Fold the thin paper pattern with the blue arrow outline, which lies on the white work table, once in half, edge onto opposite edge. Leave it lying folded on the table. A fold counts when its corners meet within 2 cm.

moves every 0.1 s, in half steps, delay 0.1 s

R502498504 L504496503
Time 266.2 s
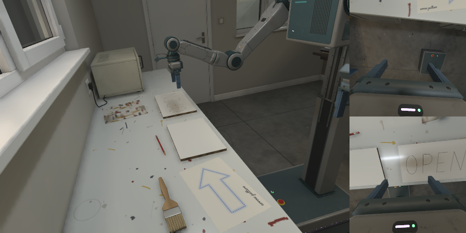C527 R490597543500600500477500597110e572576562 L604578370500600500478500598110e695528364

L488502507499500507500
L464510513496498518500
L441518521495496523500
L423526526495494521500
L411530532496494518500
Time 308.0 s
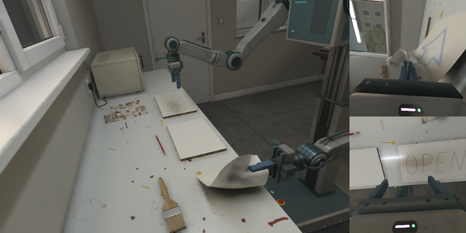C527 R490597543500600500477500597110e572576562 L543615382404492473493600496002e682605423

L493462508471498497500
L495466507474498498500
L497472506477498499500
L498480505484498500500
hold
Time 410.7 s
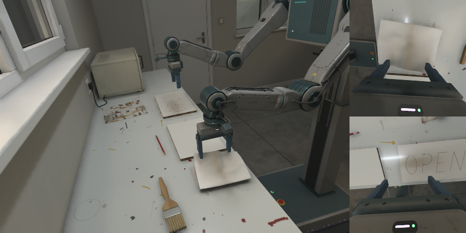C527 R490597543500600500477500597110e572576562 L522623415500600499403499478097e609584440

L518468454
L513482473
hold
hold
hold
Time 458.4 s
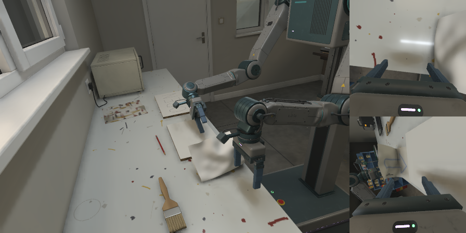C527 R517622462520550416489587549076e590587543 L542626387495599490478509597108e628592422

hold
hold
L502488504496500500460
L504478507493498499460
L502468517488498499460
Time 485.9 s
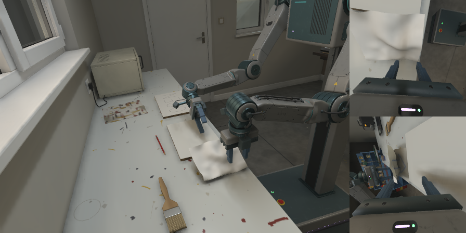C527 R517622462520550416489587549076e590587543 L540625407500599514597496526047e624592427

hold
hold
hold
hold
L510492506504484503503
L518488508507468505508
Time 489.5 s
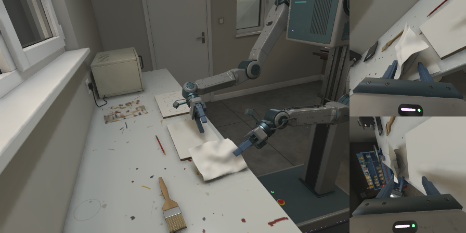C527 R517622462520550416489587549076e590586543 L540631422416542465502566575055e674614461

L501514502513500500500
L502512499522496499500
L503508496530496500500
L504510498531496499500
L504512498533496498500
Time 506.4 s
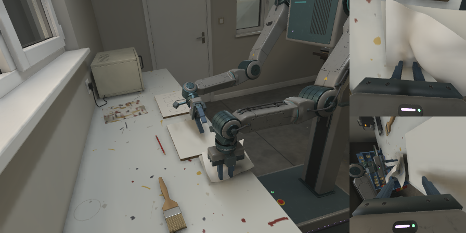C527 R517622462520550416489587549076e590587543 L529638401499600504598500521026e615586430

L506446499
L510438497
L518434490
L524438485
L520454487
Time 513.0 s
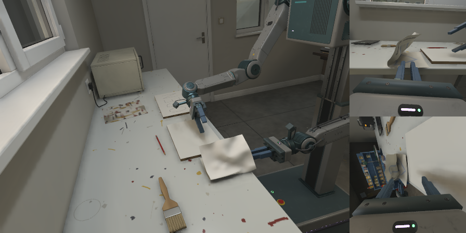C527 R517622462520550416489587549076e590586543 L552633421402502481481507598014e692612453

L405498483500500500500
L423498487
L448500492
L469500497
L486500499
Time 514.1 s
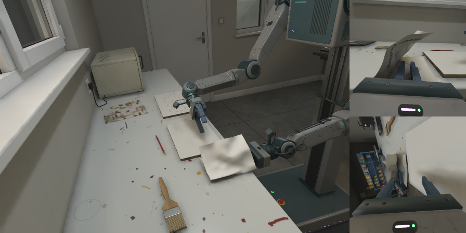C527 R517622462520550416489587549076e590586543 L536634418402502481481507598014e676613451

L501516502
L501512502
L501508502
hold
hold
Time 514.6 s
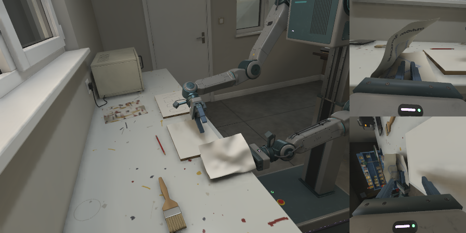C527 R517622462520550416489587549076e590586543 L536637418402501481481507598014e674613451

hold
L503506501499500498507
L504506498
L503506494499500498515
L504506491
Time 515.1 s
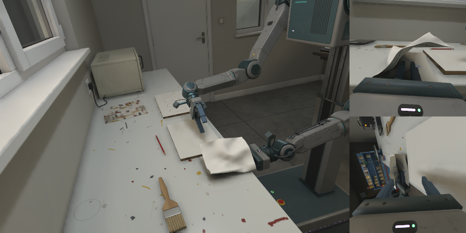C527 R517622462520550416489587549076e590586543 L536637418402501481481507598020e674613451

L506506490499500498508
L505506488
L505506488500500500508
L506506485
L505506488
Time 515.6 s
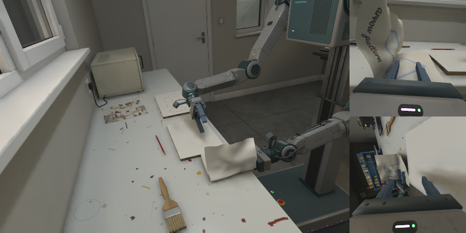C527 R517622462520550416489587549076e590586543 L536637416402501481481506598045e675613450

hold
hold
hold
hold
hold
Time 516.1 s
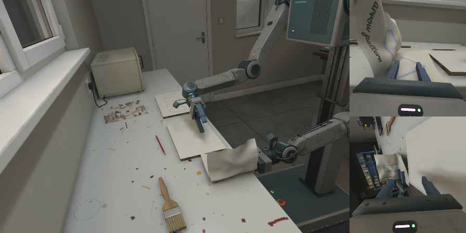C527 R517622462520550416489587549076e590586543 L536637415402501481481505598045e675613449

L504504498
hold
L504504495497498499507
L505504493499498498500
L506506490499500498514
L505504488499500498500
L506506490
L505506493
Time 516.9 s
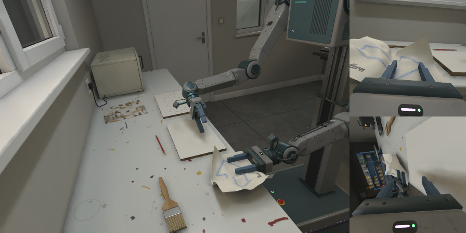C527 R517622462520550416489587549076e590586543 L537637413402501481481505598059e675613447

L504506495499500498500
hold
hold
hold
hold
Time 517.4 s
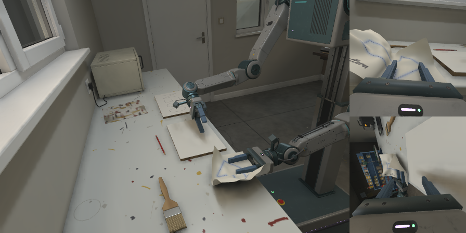C527 R517622462520550416489587549076e590586543 L537637412402501481481504598059e675613447

hold
hold
hold
hold
hold
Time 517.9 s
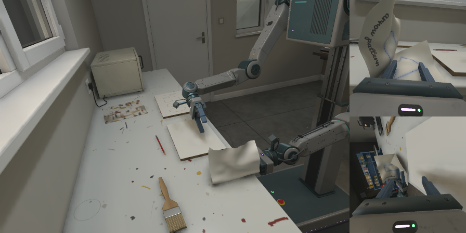C527 R517622462520550416489587549076e590586543 L537637412402501481481504598059e675613447

hold
L505506497500500500506
L504506495502500499500
L504506495
L504506495502500499497
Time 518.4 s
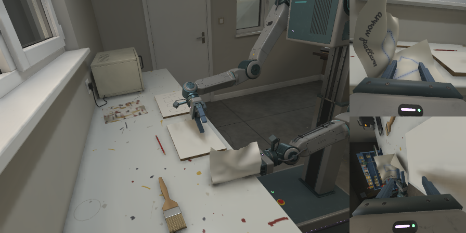C527 R517622462520550416489587549076e590586543 L537637412402501481481503598059e675613446

L503504501
L501504506497500499490
L501504511495500498490
L500504516495500498490
L501504518495500498490
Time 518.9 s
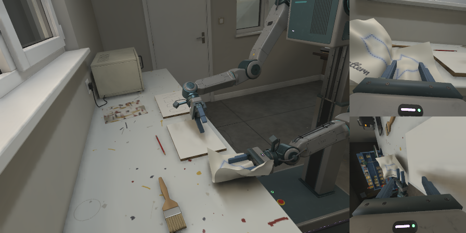C527 R517622462520550416489587549076e590586543 L537637412402501481481503598054e675613447

L500504521495500498490
L500506521495500498490
L500506521496500497490
L499506519496500497490
L501506518498500496490
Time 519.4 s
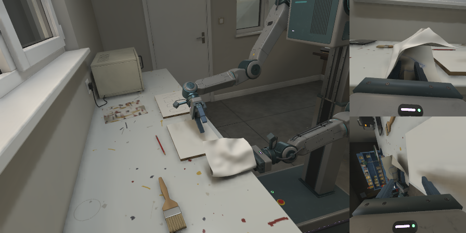C527 R517622462520550416489587549076e590586543 L536637415402501481481506598035e675613449

L500506513499500498490
hold
hold
hold
hold
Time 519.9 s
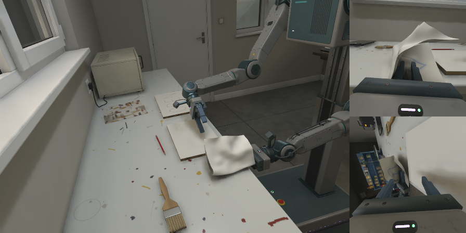C527 R517622462520550416489587549076e590586543 L536637417402500481481507598017e674613451

hold
hold
L503508501501500497509
L504508495
L506508490501498497519
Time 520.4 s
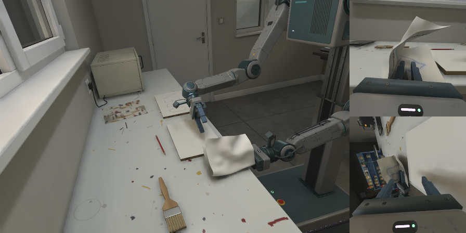C527 R517622462520550416489587549076e590586543 L536637418402500481481507598017e674613451

L506506485502498499500
L506506485502500499510
L505506484502500499500
L506506485502500499509
L508506485502500499500
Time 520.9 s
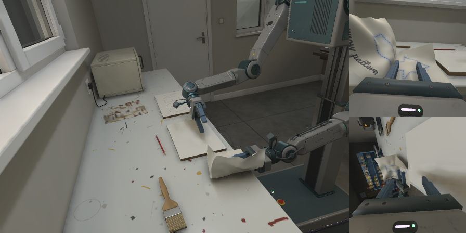C527 R517622462520550416489587549076e590586543 L536637415402501481481505598053e675613449

L506506485
hold
hold
hold
hold
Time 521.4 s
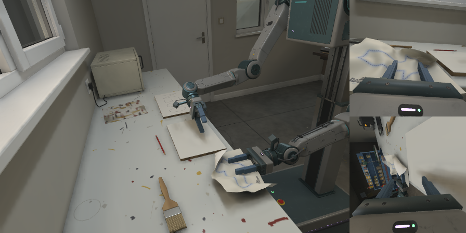C527 R517622462520550416489587549076e590586543 L537637413402501481481504598055e675613447

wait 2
L504502498491500496500
L504498500481500494500
L504494500471500493500
L504494503467500493493
L502496504469500494500
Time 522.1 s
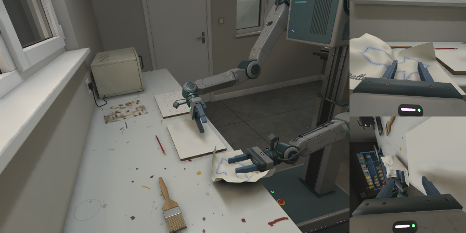C527 R517622462520550416489587549076e590586543 L537636413402501481481513597055e675613447

L501500506477500495490
L502502508484500495490
L501506511489500497490
L501506511492500498490
L500508513495500498490
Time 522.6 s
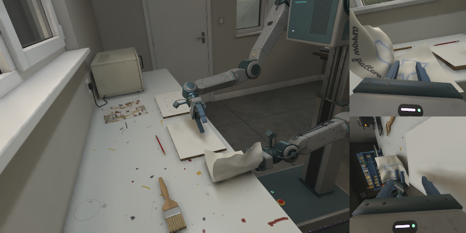C527 R517622462520550416489587549076e590586543 L537635414402501481482526595035e675613448

L500506509496500497496
hold
hold
hold
hold
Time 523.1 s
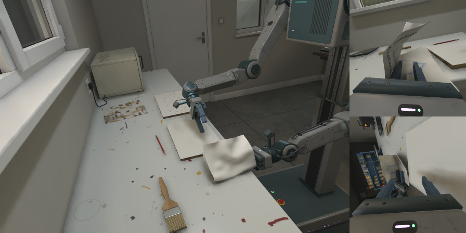C527 R517622462520550416489587549076e590586543 L537635415402501481482527595030e675613449

hold
hold
hold
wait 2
L501506506500500500492
L501504511500500500490
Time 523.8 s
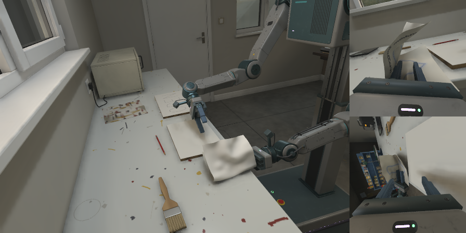C527 R517622462520550416489587549076e590586543 L537635415402501481482527594030e675613449

L500500513503500501490
L501496515507498501500
L499484514517498502495
L499476514525500505500
L499472514531500506500
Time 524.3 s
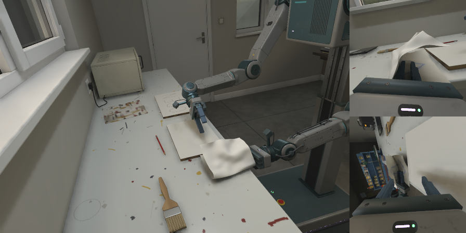C527 R517622462520550416489587549076e590586543 L536635417402502480481523595014e675613451

L500476513529500507500
L501482511521500505500
L501490506
L500494504505500502500
hold
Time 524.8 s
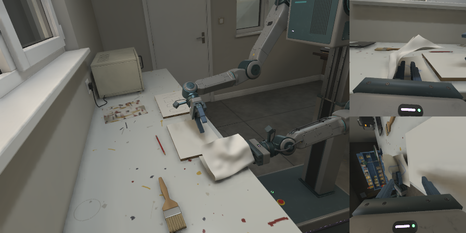C527 R517622462520550416489587549076e590586543 L536631419402502481481506598014e676613452

hold
hold
L508494507
L517492511503500501500
L539492518505500502500
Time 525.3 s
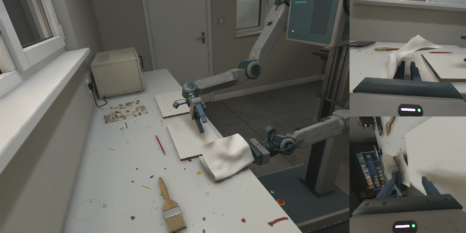C527 R517622462520550416489587549076e590586543 L536631419402502481481505598014e676613452

L563494523505500502500
L587494526505498502500
L605496525505496502500
L603496517504494500500
L590496510504494498500
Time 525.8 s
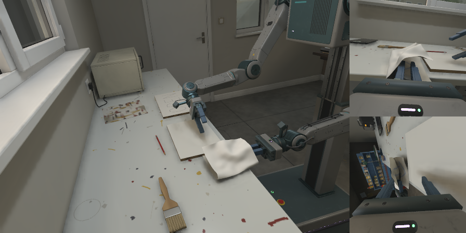C527 R517622462520550416489587549076e590586543 L553630424402502479479501598014e693613456

L559496504
hold
hold
hold
hold
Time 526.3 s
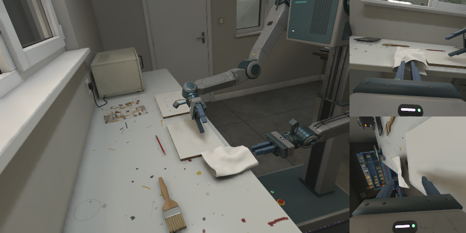C527 R517622462520550416489587549076e590586543 L560630424403503477477500597014e700611456

hold
hold
hold
L504498491501500493500
L507498487500504487500
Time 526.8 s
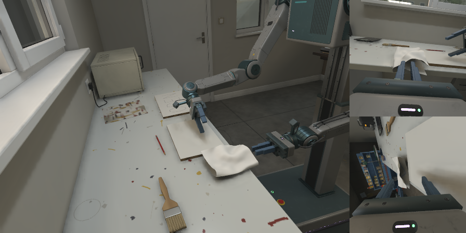C527 R517622462520550416489587549076e590586543 L560630424403504477477500597014e700611456

L507494487499510482500
L508494486500510479500
L508492473504504470500
L509492454508496459500
L505490443511488453500
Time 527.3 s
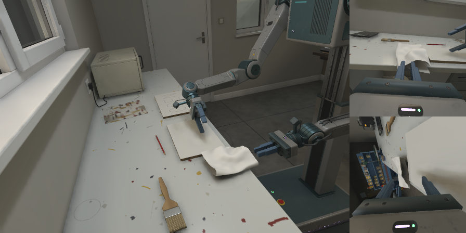C527 R517622462520550416489587549076e590586543 L561630420403518482482502598014e702610449

L503490442513482457500
L501492456511482467500
L502494474
hold
hold
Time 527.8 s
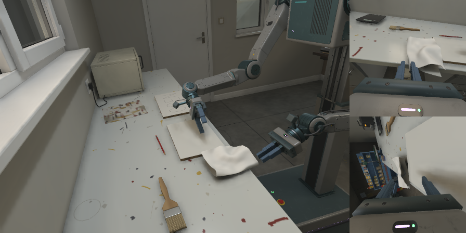C527 R517622462520550416489587549076e590586543 L561629411413542475473500596014e699609439

hold
hold
hold
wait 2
L500498504
hold
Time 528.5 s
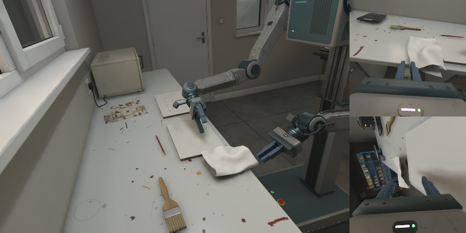C527 R517622462520550416489587549076e590586543 L561629411413542475473500596014e698609439

hold
hold
L507498508504500486507
L510498515507502471517
L513498525512506455500
L517498532516508441526
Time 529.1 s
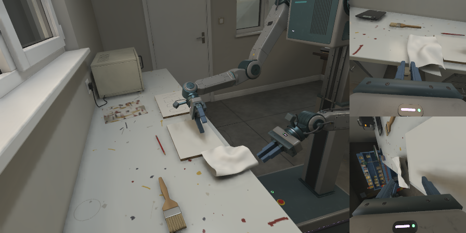C527 R517622462520550416489587549076e590586543 L562629411416548476473500596014e697609439

L517500536517508434500
L516500537516508430510
L513504536517508427500
L511508537517508427507
L508514536516506425500
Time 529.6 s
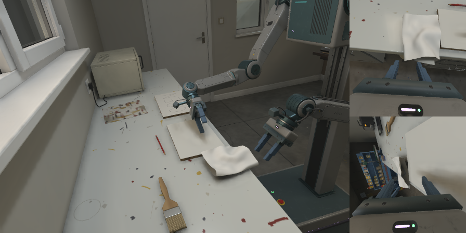C527 R517622462520550416489587549076e590586543 L564630417443581486477501597047e682611437

L506520536517506427500
L504526532516504432500
L501530527513504440500
L499530519508502457500
L497526511504500470500
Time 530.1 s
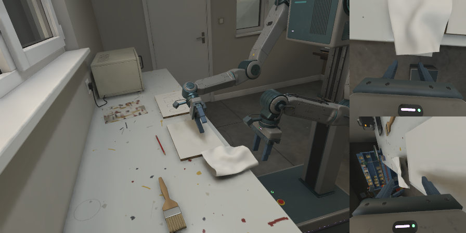C527 R517622462520550416489587549076e590586543 L565636423487599498480500598054e656610442

L500518504
L502508504501500493500
hold
hold
hold
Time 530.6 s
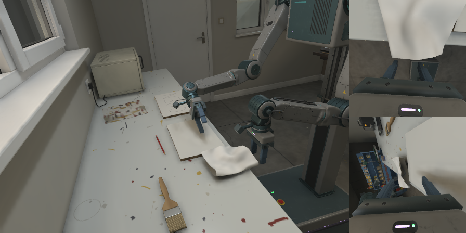C527 R517622462520550416489587549076e590587543 L565640424500600500481500598054e650609444

hold
L493498499
L485498497
L479496495
L478496494
L475496491
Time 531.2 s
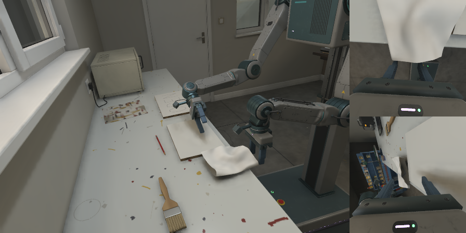C527 R517622462520550416489587549076e590587543 L563640424500600500481500598054e648608444

L472496490
L468498488
L464496488
L464498488
L467496489
